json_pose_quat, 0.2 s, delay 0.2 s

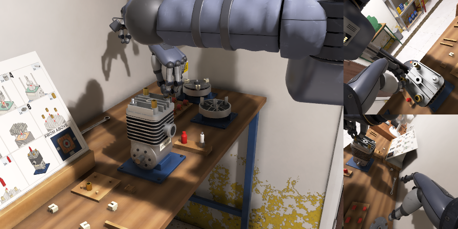R 600 -327 1092, 0 0 -100, 48 88 0, 96, tips 15 -12 123, 24 104 125, 7 106 125, -10 40 66, -21 39 59. L 431 -51 1020, 0 0 -100, 84 -55 0, 4, tips 14 -37 124, 24 -56 125, 6 -56 125, -10 -43 56, -22 -41 51. Base. Camera 176 841 1380, 24 -88 -42, -97 -25 -1
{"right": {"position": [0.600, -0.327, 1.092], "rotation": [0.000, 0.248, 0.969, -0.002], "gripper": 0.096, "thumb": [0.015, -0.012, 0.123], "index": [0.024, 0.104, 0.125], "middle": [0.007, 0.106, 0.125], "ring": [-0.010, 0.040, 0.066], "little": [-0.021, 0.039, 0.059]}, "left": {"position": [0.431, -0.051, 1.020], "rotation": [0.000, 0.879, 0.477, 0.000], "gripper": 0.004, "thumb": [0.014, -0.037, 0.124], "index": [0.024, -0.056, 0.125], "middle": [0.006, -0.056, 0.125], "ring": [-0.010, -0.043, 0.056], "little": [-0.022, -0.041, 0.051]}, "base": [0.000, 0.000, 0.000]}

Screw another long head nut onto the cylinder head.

{"right": {"position": [0.600, -0.326, 1.092], "index": [0.024, 0.105, 0.124]}, "left": {"position": [0.431, -0.050, 1.020], "rotation": [0.000, 0.879, 0.476, 0.001], "gripper": 0.011, "thumb": [0.014, -0.033, 0.125], "index": [0.024, -0.061, 0.126], "middle": [0.006, -0.060, 0.125], "little": [-0.021, -0.041, 0.051]}}
